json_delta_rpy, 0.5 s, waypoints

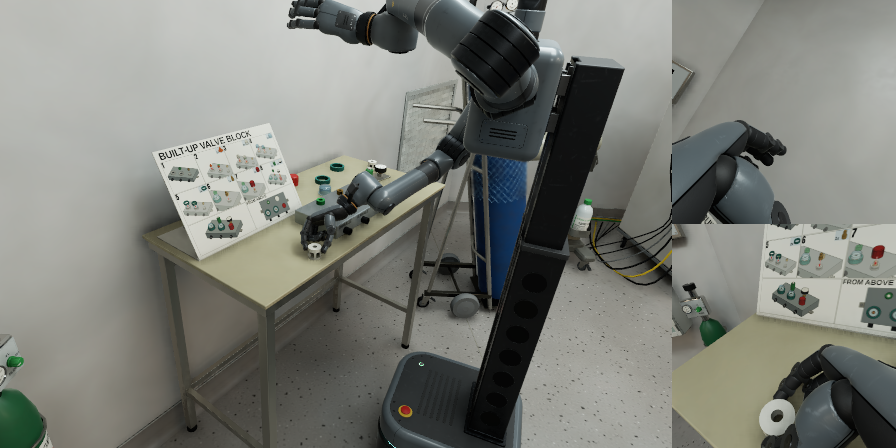R 453 231 877, -12 68 -72, 99 4 -12, 19, tips 17 21 124, 26 70 125, 6 43 74, -13 40 67. L 494 166 1439, 74 -64 -21, -67 -67 -33, 96, tips 17 13 122, 29 -106 123, 6 -107 125, -18 -107 121. Base. Camera 31 1163 1493, 32 -82 -47, -92 -39 5

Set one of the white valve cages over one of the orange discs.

{"right": {"position": {"x": 0.6, "y": -2.1, "z": 13.9}, "rotation": {"roll": 0.0, "pitch": 0.2, "yaw": 0.0}, "grip": 0.03, "thumb": {"thumb_x": 0.6, "thumb_y": 14.5, "thumb_z": -3.0}, "index": {"index_x": -1.1, "index_y": -14.4, "index_z": -4.4}, "middle": {"middle_x": 0.0, "middle_y": 0.1, "middle_z": -5.2}, "ring": {"ring_x": -0.1, "ring_y": 0.1, "ring_z": -5.2}}, "left": {"position": {"x": 0.3, "y": -0.4, "z": -0.4}}, "base": {"forward": -0.2, "left": 0.0, "turn_left": 0.0}}
